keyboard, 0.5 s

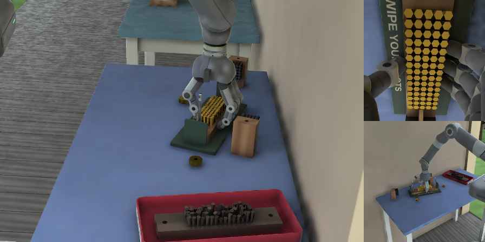R 106 691 1381, 1 100 0, 93 -1 -36, 52, tips 0 -39 176, 30 37 179, 0 36 179, -30 37 178. Camera 729, 2 46 89, 100 -4 0

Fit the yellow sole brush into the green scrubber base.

> f1 z101 thumb 0 -66 1 index 0 85 -21 middle 0 59 -2 ring 0 87 -20
